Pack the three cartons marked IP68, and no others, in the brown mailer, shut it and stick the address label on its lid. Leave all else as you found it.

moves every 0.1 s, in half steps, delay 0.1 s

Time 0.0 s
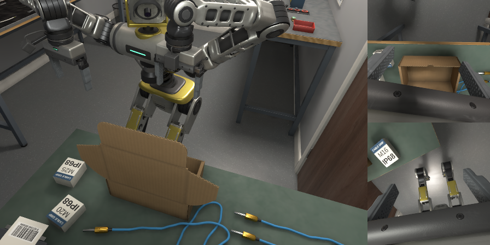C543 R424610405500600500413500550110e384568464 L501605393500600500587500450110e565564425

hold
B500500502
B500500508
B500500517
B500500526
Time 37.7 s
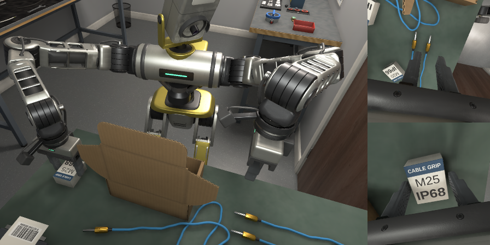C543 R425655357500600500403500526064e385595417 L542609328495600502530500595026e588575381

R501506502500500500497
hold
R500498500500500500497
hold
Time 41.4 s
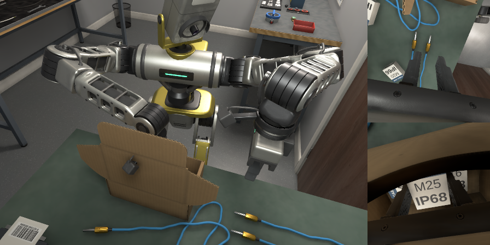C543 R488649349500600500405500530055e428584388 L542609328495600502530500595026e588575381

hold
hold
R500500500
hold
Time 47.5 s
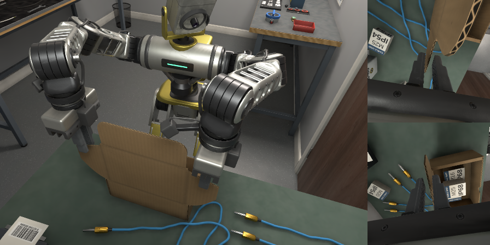C543 R451613344505600499530500595014e433577412 L518613323495600502530500595014e556580380

R500508500
R500500500 L500500500
R500500500500500500486 L502500499500500500486
L500500500
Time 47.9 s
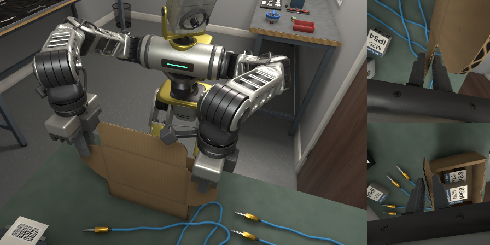C543 R451616344505600498530500595014e431577413 L517616323495600502530500595014e558581380

hold
hold
R500500500500502500500
R501500502500510500500 L500500503500492500500
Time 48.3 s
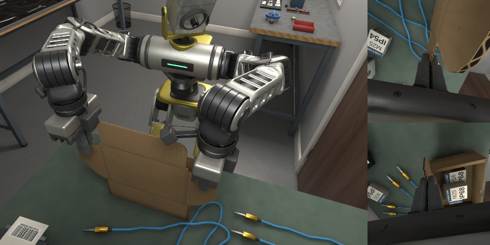C543 R451616344505600499530500595002e431577413 L517616323495600502530500595002e558581380

R504498505500518500500 L502500506500480500500
R503498508498526501500 L502500509500472500500
R505500509500534500500 L501500512500466500500
R506500511499538498500 L500500513502462499500
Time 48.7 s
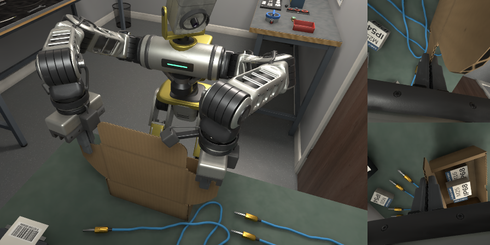C543 R451616345504600498545500589002e430576414 L518616324494600500514500599002e561580380

R507500509500538500500 L500500513502462499500
R507498509500538500500 L500500513500462500500
R509498508500538500500 L498500514500462500500
R510500510500538500500 L497500512502462499500
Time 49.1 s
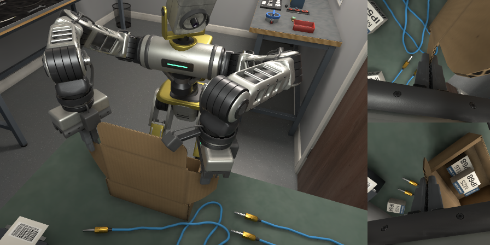C543 R453616347504600497571500571002e427573416 L518616327495600499482501598002e566578382

R509500508500538500500 L497500512502462499500
R511500507498538501500e506484511 L496500514500462500500
R512498506498538501500e507482509 L494500512500462500500e505486509
R512498506500538500500e508486507 L493500511501464502500e499486508
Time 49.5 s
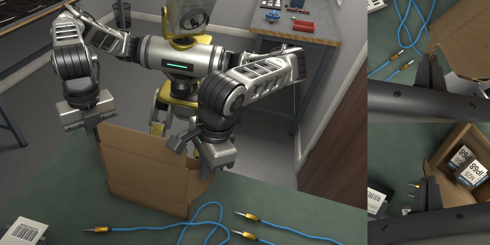C543 R455616349502600495586500551002e428571418 L517616329495600497459501591002e567577383

R511500504500536500500 L493500511502464499500
R511500504500536500500 L493500511502462499500
R512500503500538500500 L492500509500462500500
R514500502500538500500 L492500509500462500500
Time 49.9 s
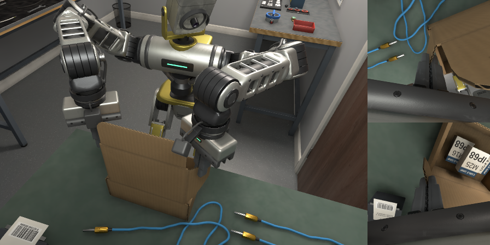C543 R457616350501600495597500525002e429569419 L516616331496600496435500576002e567574384

R511500501500538500500 L489500509501462502500
R511500501500536500500 L489500509501464502500
R513500500500536500500 L491500507500464500500
R513500500500538500500 L489500506500462500500
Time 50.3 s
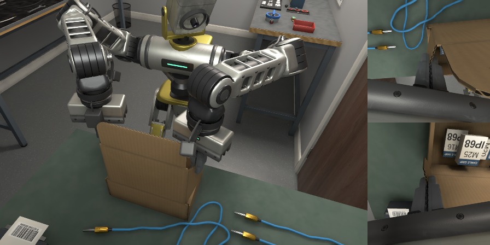C543 R460616350500600495600500497002e432568419 L514616333497600495416500555002e566572385

R513500500498538501500 L488500507500462500500
R513502500494534502500e502496503 L489502509497466502500
R512504506490530503500 L494504512489470506500
R511508514477518506500 L500508520479482509500
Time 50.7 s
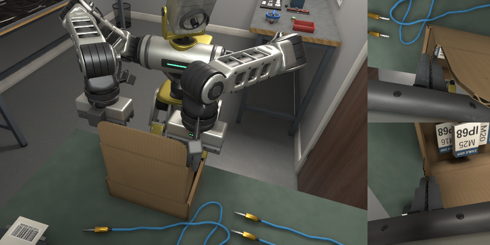C543 R463616350498600492595500470002e434567419 L511616335498600492405501530002e566571387

R510514525469506509500 L507514525470494511500
R509516528466502512500 L509518528466498512500e566480539
R508520527466500512500e483466549 L508520527466498512500
R507522528466500512500e484474541 L508522527466500512500e558494531
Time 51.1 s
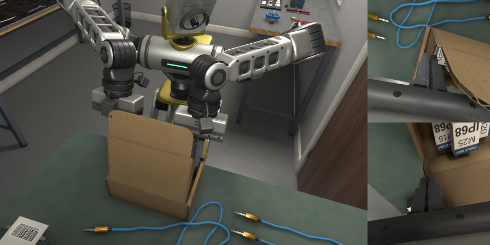C543 R465619355490595469594499465002e430559429 L513619340491595469403499525002e578566393

R507524525466500512500e490480533 L507524525466500512500e555512518
R506526521466502512500e494488522 L507528522466500512500e550522512
R505528519467502510500e497496510 L506530521467500510500e544528504
R504528518467502510500e499502498 L505530519467500510500e534526501
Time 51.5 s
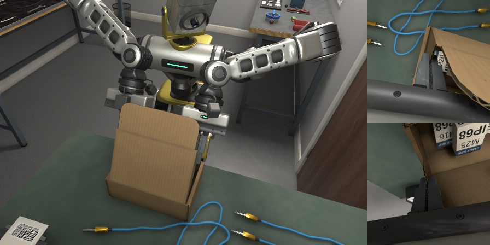C543 R467625360483582445594497466002e427554437 L514625345483582445403498526002e590568398

R505528516467502510500e500508487 L505530516467500510500e529528495
R504524512471500508500e502512480 L504526515472500509500e521534488
R503518508478500504500e509506483 L503520510478500507500e513528487
R502510503490500503500e510502490
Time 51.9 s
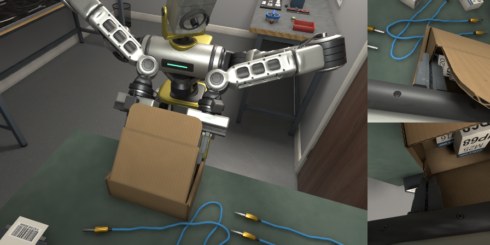C543 R468631364477564427594496467002e428555434 L515630349477564427404496527002e597575396

hold
R502500499500500500500 L500502500500500500500
hold
hold
R500498500500500500516
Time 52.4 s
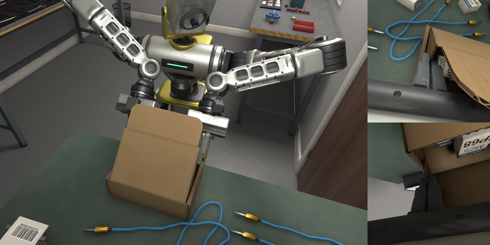C543 R468631364477563426594496467002e428556434 L515631349477563426404496527002e597576396

hold
R500500500
hold
R501498502
R504486518
R506472531502500499500
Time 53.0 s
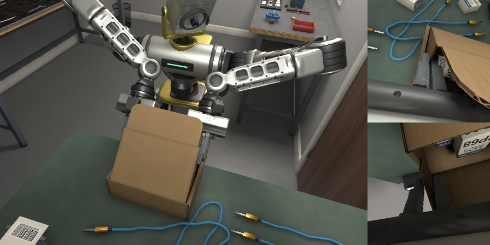C543 R468631365477563426594496467018e428555435 L515631349477563426404496527002e597576396

R505472532504500486500
R500478526507500474503
R496486518510500467500
R496490511511500466500
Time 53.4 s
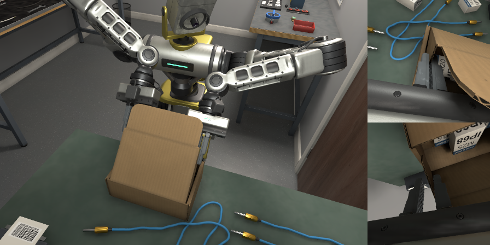C543 R469625371483567428593487467020e422554440 L515631349477563426404496527002e597576396

R493492508511498466500
R493492508510498464500e440530527
R493490508510498464500
R493490508511498466503
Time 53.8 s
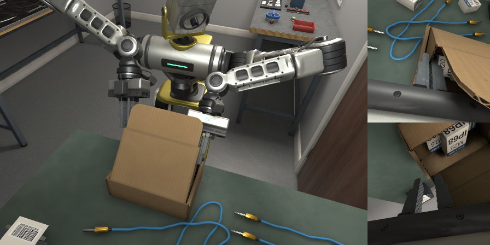C543 R467623373503574433587466466021e408560446 L515631349477563426404496527002e597576396

R493490508511500466500
R495490509510500464505
R495488509508498465500
R495490507511498466500
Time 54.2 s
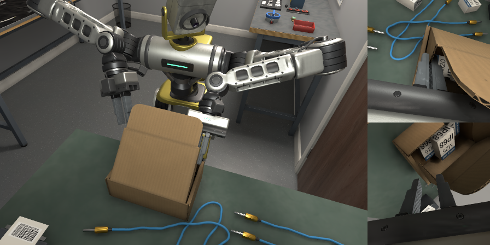C543 R466621375524576439576446463026e396569451 L515631349477563426404496527002e597576396

R498490504511498466500
R499490506511500466500
R502490503510500464500
R503490500510498464503
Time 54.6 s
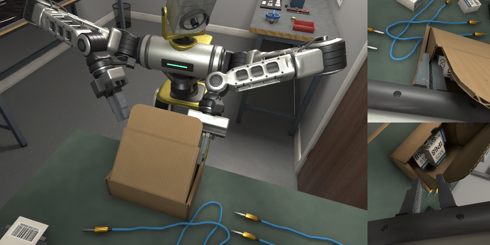C543 R466618376544571445560431459026e388579455 L515631349477563426404496527002e597576396

R504490499510498464500
R504490499510498464500
R504492499510498467500
R504490499510500467500
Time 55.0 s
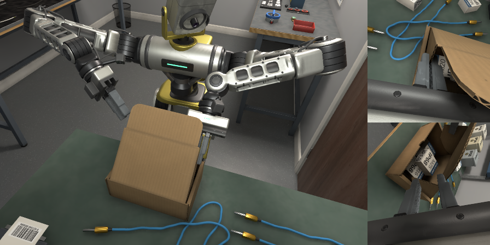C543 R466616376562560451540421454029e383588456 L515631349477563426404496527002e597576396

R504488499510500464500
R503488498510498464503
R503490498510498464500
R502490499511498466500
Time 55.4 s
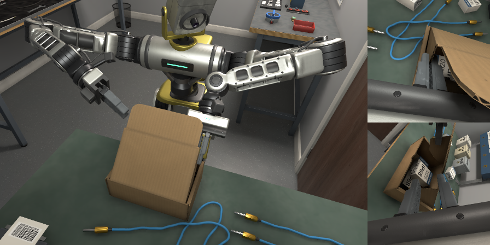C543 R467614376577545455519417448029e380596457 L515631349477563426404496527002e597576396

R502488499511498466500
R503488498510498464500
R502488499510500464500
R503488498510500467496
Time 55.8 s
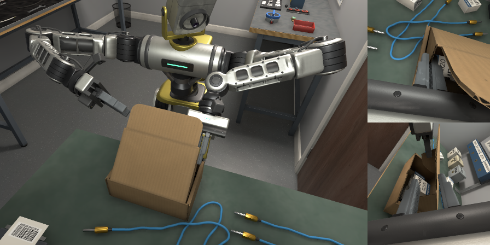C543 R468611375588524459494420441032e378606457 L515631349477563426404496527002e597576396

R511490494507498474500
R521494488505500481490
R532500485503500488500
R537502486
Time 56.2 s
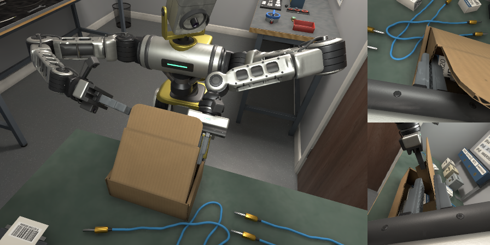C543 R471609374591510460480425437018e379611453 L515631349477563426404496527002e597576396

R525502490500500500500
hold
hold
R498502501500500500482
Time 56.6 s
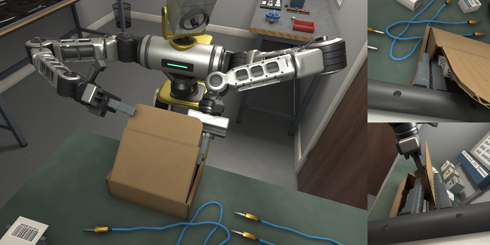C543 R475610372591509460480425437018e380610450 L515631349477563426404496527002e597576396

hold
R500500500
hold
L499500498500500500516
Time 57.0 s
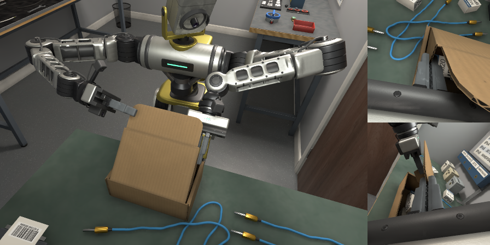C543 R475610372591509460480425437002e380610450 L515631349477563426404496527002e597576396

hold
hold
hold
L501496504
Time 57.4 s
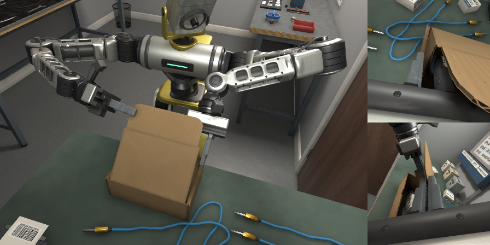C543 R475610372591509460480425437002e380610450 L515631349477563426404496527018e597576396

L505484519
L511472530501502502503
L519472518505514506500
R500502500500500500500 L523480500508526514503
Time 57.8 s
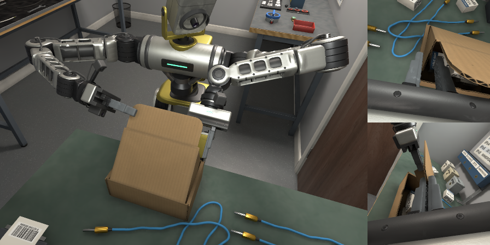C543 R475610372591509460480425437002e380610450 L517627353475563427404495529021e599575399

R502508503496500501500 L523488484511530517500
R502514509491500502500 L523492477511532517504e563576532
R503516510490500503500 L521494476510534515500e549570527
R503516510490500503500 L524494476508534517503
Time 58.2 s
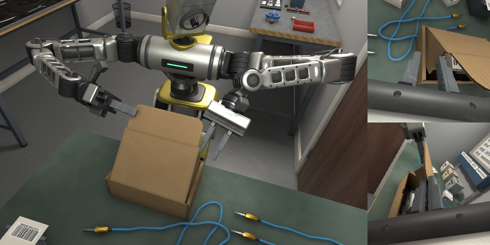C543 R476612374591509460482421441002e379612451 L523624349449564443417479551028e618593408

R503518510490500503500 L519492475508532517500
R503516510490500503500 L513494475508532517509
R502510506 L499496473508534517500
L485496471510534515510
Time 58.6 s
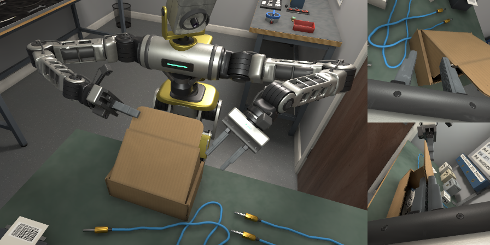C543 R476614376591508459483417447002e379614452 L526623344431560459432467566040e621599410

L477496470510532515500
L475496471509532518509
L475496471509534518500
L474496470509534518509
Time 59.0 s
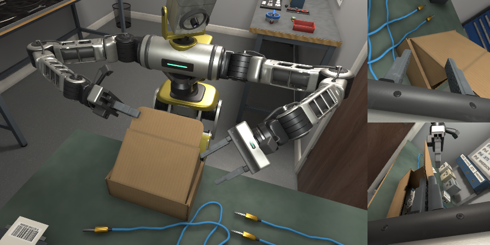C543 R476614376591508459483417447002e379614452 L521622337417552482455454577059e616600402

L473496473509532518500
L473498475509532518512
L465504482508532517500
L457512491508532517513
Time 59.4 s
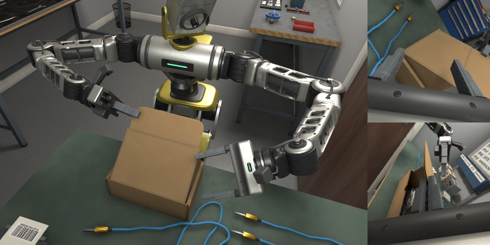C543 R476614376591508459483417447002e379614452 L515622332409541508482444581080e605603390

L450520498509532518500
L447526504509532518511
L447526506510530515500
L452524507508526514500
